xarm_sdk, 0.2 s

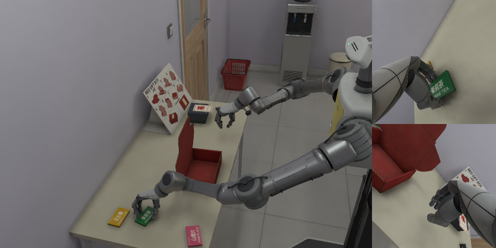R 626 -268 986, 10 -16 -98, 98 20 7, 20, tips 16 32 134, 25 69 136, 6 69 135, -11 69 131. L 862 320 868, 12 32 -94, -99 14 -7, 51, tips 12 -12 134, 25 -79 136, 7 -79 135, -11 -73 132. Base. Camera 328 1319 2064, 26 -79 -55, -96 -28 -5
right.set_servo_cartesian([626.4, -267.5, 986.2, 175.8, 10.0, 100.7])
right.set_gripper_position(165)
right.move_thumb(15.6, 32.5, 134.2)
right.move_index(24.8, 68.9, 135.6)
right.move_middle(6.3, 68.7, 135.2)
right.move_ring(-11.1, 69.2, 131.1)
left.set_servo_cartesian([862.2, 320.4, 868.4, -175.5, 19.5, -96.3])
left.set_gripper_position(417)
left.move_thumb(12.3, -11.8, 133.7)
left.move_index(25.0, -79.0, 135.5)
left.move_middle(6.6, -78.9, 135.1)
left.move_ring(-11.1, -73.2, 131.7)
base.move(0.0, 0.0, 0.0)

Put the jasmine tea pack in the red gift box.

right.set_servo_cartesian([626.8, -267.3, 986.2, 175.8, 10.0, 100.7])
right.set_gripper_position(166)
right.move_thumb(16.0, 32.5, 134.2)
right.move_index(24.8, 68.8, 135.7)
right.move_middle(6.1, 69.2, 135.9)
right.move_ring(-11.1, 68.7, 131.0)
left.set_servo_cartesian([862.4, 320.9, 894.8, -175.2, 19.3, -96.2])
left.set_gripper_position(292)
left.move_thumb(13.6, -33.7, 130.8)
left.move_index(23.8, -67.2, 133.0)
left.move_middle(6.5, -72.4, 133.9)
left.move_ring(-11.1, -72.8, 131.7)
base.move(-0.1, 0.0, 0.0)
